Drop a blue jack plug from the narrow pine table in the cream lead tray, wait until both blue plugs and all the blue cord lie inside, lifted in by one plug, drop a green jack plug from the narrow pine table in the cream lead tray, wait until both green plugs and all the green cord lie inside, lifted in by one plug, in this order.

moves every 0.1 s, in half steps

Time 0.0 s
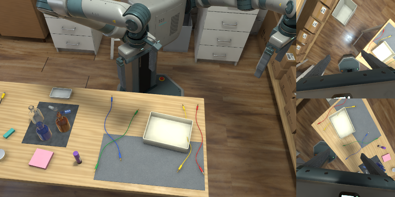C553 R493690417500600500423500436128e418633457 L620685426500600500423500436128e610654502

R499498503500500500493 L499500505
R496508493500502500500
R490522478500506500485
R482544453500512500500
R473564430500518500485 L500498504
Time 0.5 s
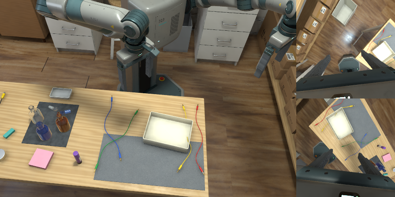C553 R491695412500600500420500439093e418635455 L620685426500600500423500436128e610654502

R464580412500522500500
R461590402498526501485
R457594400498526501500
R458594397497526499485
R458594397497526499500
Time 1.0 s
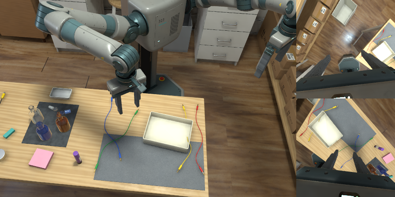C553 R483713392500600501411501454061e417644446 L620685426500600500423500436128e609654502

R457596395497528499485
R459600399498526501500
R459604403498524501493
R466612418498520501500
R474620436496514500497
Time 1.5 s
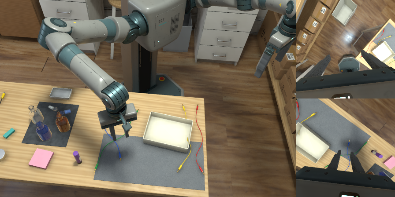C553 R476731375500600501405501468039e419654437 L620685426500600500423500436128e610654502

R482614457
R489596474
R495566487
L500500507
hold
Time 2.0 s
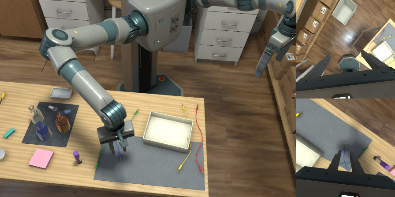C553 R473750368500600500404500471036e419661431 L620685426500600500423500436128e610654502

R501502502500500500500
hold
hold
R499500503500502500494
R500512504500506500500
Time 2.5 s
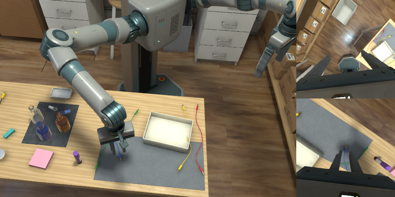C553 R474750368500600500404500471030e419662431 L620685426500600500423500436128e610654502

R501526506500510500497
R501542506500510500500
R501550506500508500500
R500550504
R500544504
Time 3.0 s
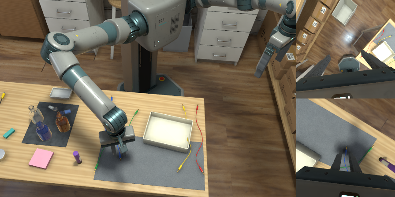C553 R474759368500600500403500477027e420664429 L620685426500600500423500436128e610654502

R499528503
R500514504
hold
R500500504499500498473
R499498503
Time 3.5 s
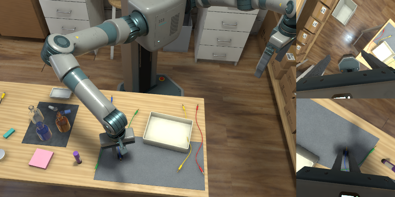C553 R474762369500600500403500477008e420666429 L620685426500600500423500436128e610654502

hold
hold
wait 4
R500494504
hold
R501494506
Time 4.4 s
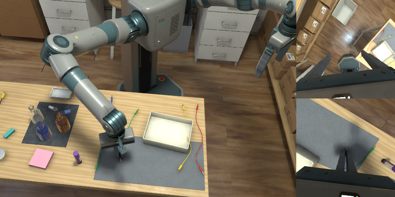C553 R474762369501600500403501477007e419666429 L620685426500600500423500436128e610654502

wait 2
R499496503
hold
R499494503
R499480503e512484500
R499458503e509478504
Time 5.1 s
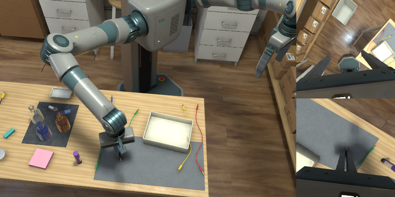C553 R474761369501600500403501477007e419666429 L620685426500600500423500436128e610654502

R501426502e509468511
R500400504e506464515
R500380504
R499368505
R499360505501500502500
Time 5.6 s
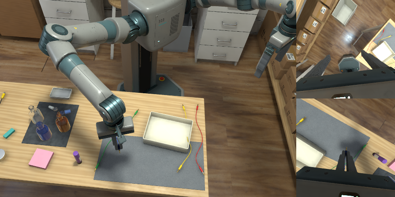C553 R474743369501600500403501477007e419658433 L620685426500600500423500436128e610654502

R500356507
R499356510
R498360513
R496364521
R495370531
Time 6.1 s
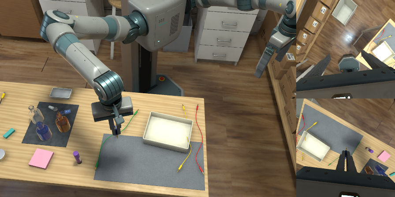C553 R473715370500600500403501477007e422648439 L620685426500600500423500436128e610654502

R492378542
R490386554
R487398568e491460547
R485408581
R483420589
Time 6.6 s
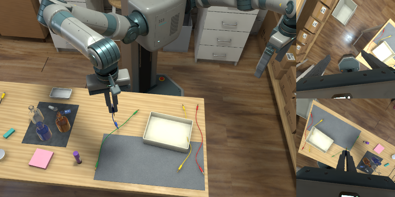C553 R471692382500600500403500477007e420639448 L620685426500600500423500436128e610654502

R481430595
R480440596
R480448593
R483454582
R488458567
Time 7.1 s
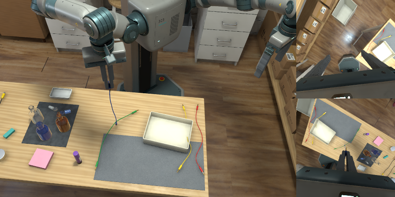C553 R468681399500600500403500477007e412636460 L620685426500600500423500436128e609654502

R499456545
R510450524501496502500
R523444507500494500500
R537442499500490500500
R551444496500488500500
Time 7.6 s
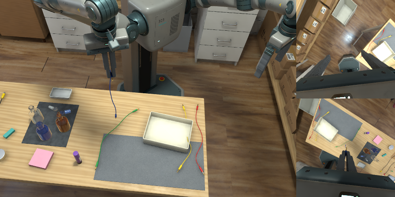C553 R471671403500600500404500474007e415632462 L620685426500600500423500436128e609654502

R561450494500484500500
R576464490500484500500
R588478488499482498500
R600490485499482498500
R611496483499482498500e581486452
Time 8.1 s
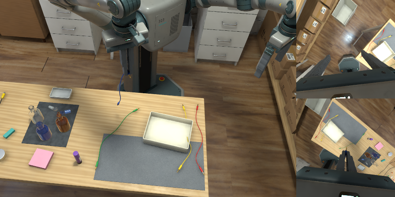C553 R487666400500600501407500463007e429625458 L620685426500600500423500436128e610654502

R623498481498482501500e592492443
R634498479499482498500e598502433
R638500479499482498500e604510429
R640500478499482498500e608516432
R634498479496482498500e606516440
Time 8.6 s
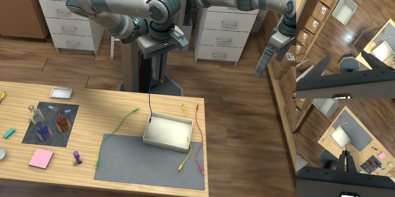C553 R511666395499600500412500453007e448625446 L620685426500600500423500436128e610654502

R629496482492482495500e598516449
R617496487489482493500e584512465
R607496488486482492500e571510474
R593494489483484491500e558512477
R581494492483484491500e545518474
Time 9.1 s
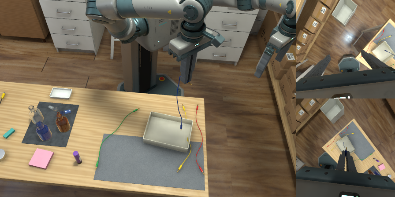C553 R535665391503600492419498441007e464626439 L620685426500600500423500436128e610654502

R569494494486484492500e535522472
R558494496489486493500e531520475
R543496498491488496500e525518479
R532496500494492497500e520514483
R520496502495494499500e513510490
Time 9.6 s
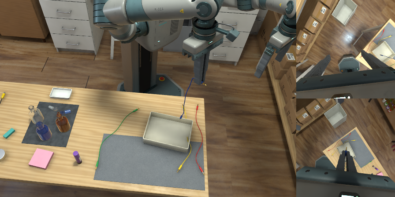C553 R545664390508599486424497435007e469630435 L620685426500600500423500436128e610654502

hold
R503498505499498498500
R500498504
hold
hold
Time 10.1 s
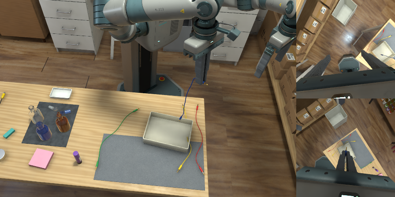C553 R546665390509599485425497434007e469630435 L620685426500600500423500436128e610654502

hold
R493518509504500502500
R485540514509498507500
R471574522516496511500
R459600529522494513500
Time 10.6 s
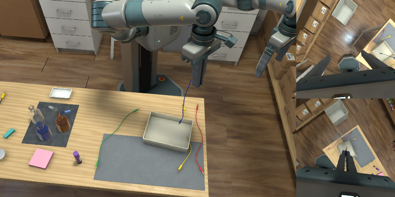C553 R543672391505599490426498433007e467632433 L620685426500600500423500436128e610654502

R445612537522490513500
R430614543518484510500
R418608546511478507500
R412604547505472504500e397566475
R423608534503466501500
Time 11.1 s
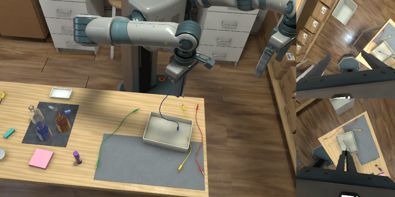C553 R529694399500600499435500424007e452642428 L620685426500600500423500436128e610654502

R438614518503460501500
R457618502503454501500
R474618492501452502500
R492612486500450500500
R507608484500450500500e502558468
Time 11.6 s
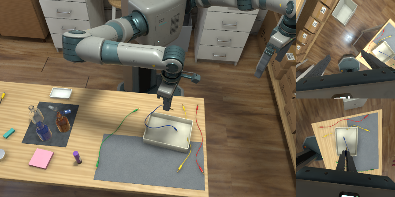C553 R522718398500600500462500407007e441655423 L620685426500600500423500436128e610654502

R519604482499450498500e516552468
R528602481499452498500e526550466
R537600480499452498500
R544598481499452498500
R551596484497450499500
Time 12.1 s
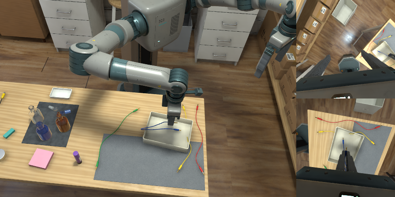C553 R527736394500600501492501400007e445664417 L620685426500600500423500436128e610654502

R554596485497450499500e565516476
R550594491497452499500
R545592497499456498500e562510482
R536578502499462498500e553506487
R527560503499470498500e543504491
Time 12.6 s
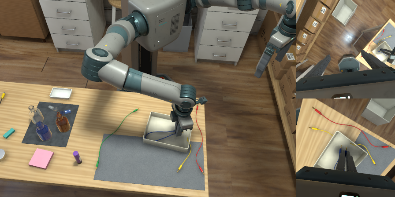C553 R537755392500600500523500403007e457667413 L620685426500600500423500436128e610654502

R516536504
hold
R502504503500496500500
hold
hold
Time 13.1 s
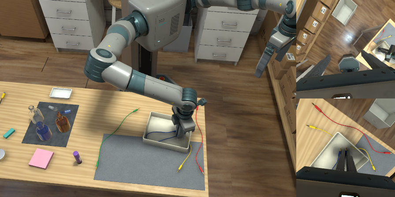C553 R539760392500600500532500405007e460667412 L620685426500600500423500436128e610654502

hold
R502496503500500500514
hold
hold
R499498503
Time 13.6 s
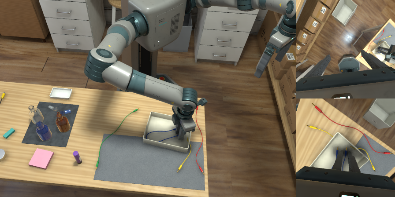C553 R539760392500600500532500405021e460667412 L620685426500600500423500436128e610654502

hold
R499484503500502500500
R499462503500504500503
R499430503500514500500
R499402503498526501500
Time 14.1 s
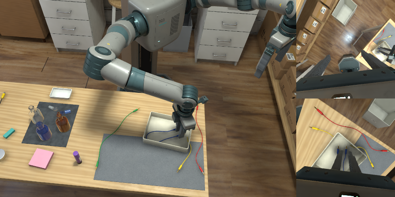C553 R539754392500600500528500404024e459665413 L620685426500600500423500436128e610654502

R493402509498538501500
R483422515500544500500
R473452521500548500500
R464476526500550500503e465492511
R459490529500550500500
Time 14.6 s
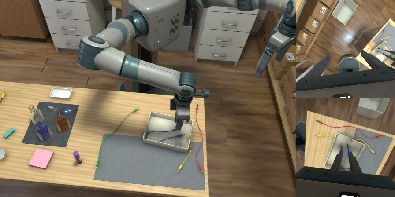C553 R535742395500600500497500400027e455658417 L620685426500600500423500436128e610654502

R458496532500550500500
R458496532500550500500
R458498532500550500500
R458498532501550502500
R458498532501550502503
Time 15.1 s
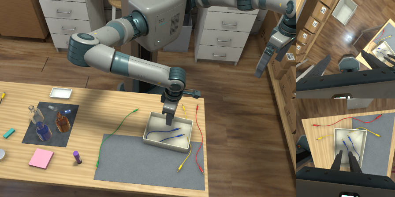C553 R526742401500600499463500407027e446657420 L620685426500600500423500436128e610654502

R458498532501550502500
R457498530500552500500
R457498533500550500500
R457498533500550500500
R457498533500550500500
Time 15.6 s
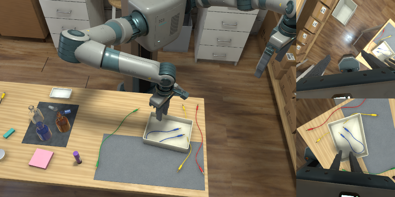C553 R518742406500600499434500425030e437656424 L620685426500600500423500436128e610654502

R458498532500550500500e459510513
R458498532503550501500
R458498532503550501503
R457498530501550502500
R457498533500550500500
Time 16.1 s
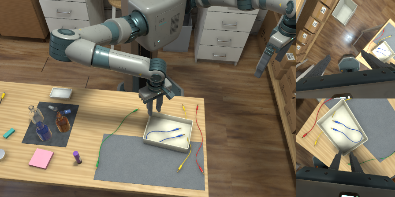C553 R510742412500600500414500449033e428658427 L620685426500600500423500436128e610654502

R457498533500550500500
R458498532500550500500
R458498532501550502500
R457498530501550502503
R458498532500550500500e457526518
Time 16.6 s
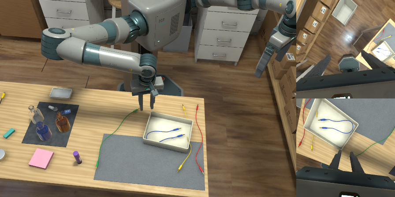C553 R502742417500600500402500482036e419661432 L620685426500600500423500436128e610654502

R458498532500550500500e456532516
R458498532500550500500
R457498533501550502500
R460504531501550502500
R463514529501550502500
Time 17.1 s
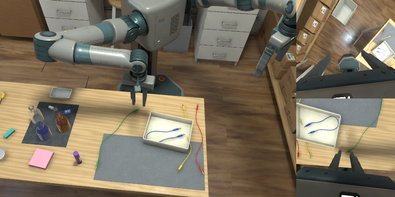C553 R493742424500600500402500520036e410667436 L620685426500600500423500436128e610654502

R473528521500544500500
R482542513500536500500
R491540508500524500500
hold
hold
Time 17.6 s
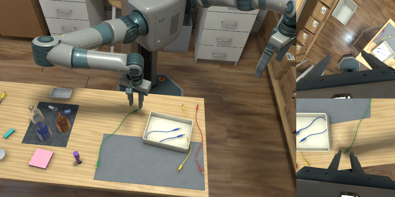C553 R490749425500600500408500539036e406674436 L620685426500600500423500436128e610654502

hold
hold
hold
R499502503500506500500
R500504504500512500497
R500506507500522500500
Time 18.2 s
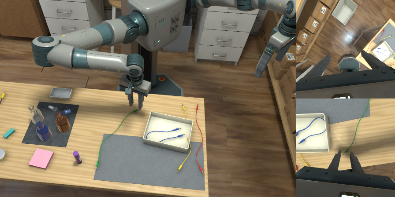C553 R490750426500600500409500541036e406674436 L620685426500600500423500436128e610654502

R501508509500532500500e505500497
R500510512500538500500e505500497
R500512512500540500500e505500497
R500512512500540500500e503500498
R500512512500542500496e503500498
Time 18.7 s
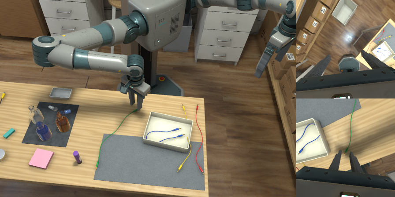C553 R490752427500600500423500564029e406674436 L620685426500600500423500436128e610654502

R500512512500542500500
R499514510500540500500
R499520510500534500500
R498530508500526500497
R500538507
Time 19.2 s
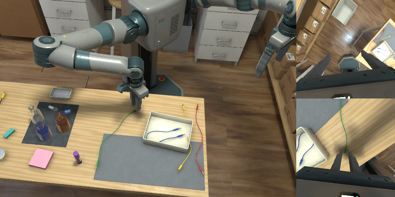C553 R490756429500600500440500580026e406674436 L620685426500600500423500436128e609654502

R500542504
R499530503
hold
R499504503
R499500503498500501474
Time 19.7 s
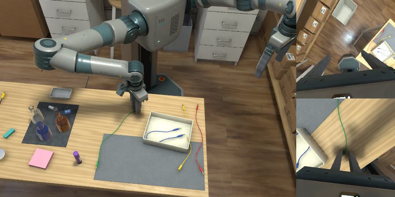C553 R490762429500600500442500582025e407676434 L620685426500600500423500436128e609654502

hold
hold
hold
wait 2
R500478504
R500456504
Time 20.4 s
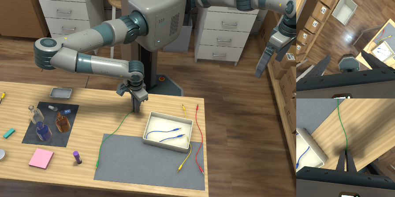C553 R490762429500600500442500582007e407675434 L620685426500600500423500436128e609654502

R501424502e490478515
R499398503
R501378502
R499366503
R499360503
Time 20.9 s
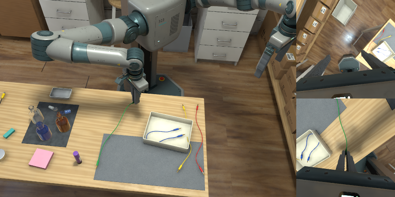C553 R490742429500600499442500582007e406667439 L620685426500600500423500436128e610654502

R498358501e501438534
R496358498
R496360493
R493366488
R491370480
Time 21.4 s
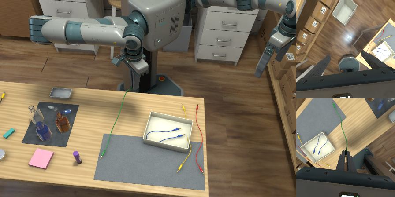C553 R489715427500600500442500582007e407655447 L620685426500600500423500436128e610654502

R483380468500500500500e514458520
R479388457e514468512
R473400442
R468410430
R464422424e523462512
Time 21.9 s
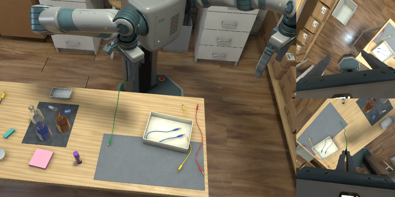C553 R485693418501600501442500582007e409648450 L620685426500600500423500436128e610654502

R462430420e527458514
R461440418e530450519
R462448420e533456513
R466456430
R474458444
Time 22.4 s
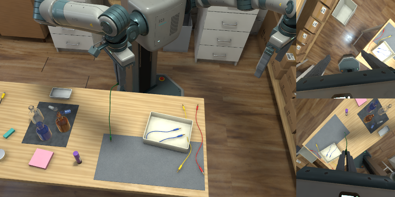C553 R478682403501600501442500582007e414640453 L620685426500600500423500436128e610654502

R489456465498498501500
R503450485
R520444498498494501500
R533442504498492501500
R545444506498490501500
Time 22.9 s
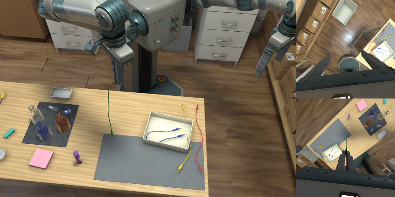C553 R477673397500600500441500581007e421634453 L620685426500600500423500436128e610654502

R555450507500488500500
R567464507500486500500
R578478507500486500500e560480479
R591490509499484498500e564484474
R602496507499484498500e572484472
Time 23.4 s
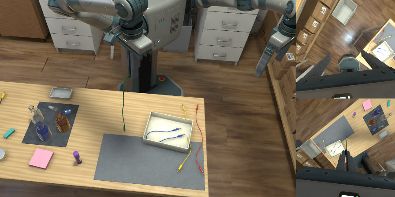C553 R490666398499600500434500575007e432628451 L620685426500600500423500436128e610654502

R613498507499484498500
R623498509500486500500
R628498508500486500500e597490464
R631498509499486498500e599498460
R625498507499486498500e594506459
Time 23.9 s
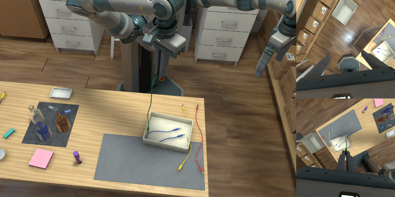C553 R515665398499600500426499567007e450625446 L620685426500600500423500436128e610654502

R618500507498486497500e591510461
R606498507498486497500e583514463
R596498509495484496500e572520465
R581498508495484496500e562524463
R571500507494486497500e551530461
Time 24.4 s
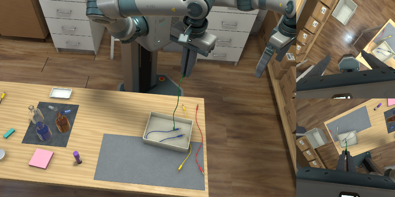C553 R536665399501600498419502559007e465627439 L620685426500600500423500436128e609654502

R560500507495488496500e543532463
R548500507495490496500e536530467
R536498506495490496500e529526474
R526498505e523520480
Re517514485
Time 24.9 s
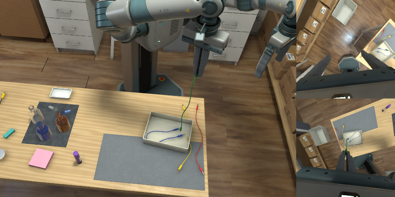C553 R546666399503600495415506553007e471632433 L620685426500600500423500436128e609654502

hold
hold
hold
hold
R491518501501500502500
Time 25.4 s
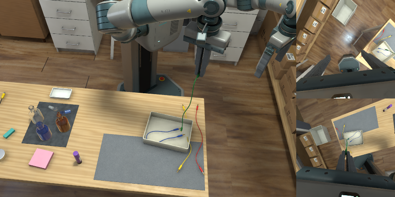C553 R546666399504600495415506552007e472632433 L620685426500600500423500436128e609654502

R480542498504502502500
R463576492506504503500
R446598488509506504500
R426608488508510505500e424558461
R406606490506514503500
